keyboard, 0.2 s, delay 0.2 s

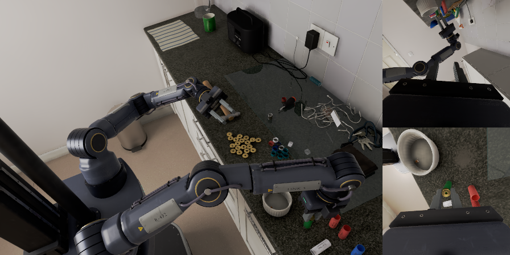R 224 777 334, -17 99 -2, 97 17 16, 21. L 18 634 644, 51 -4 -86, 74 -48 46, 36. Camera 844, -12 72 69, 99 17 0

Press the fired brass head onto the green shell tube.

R> a1 r1 l2 x21
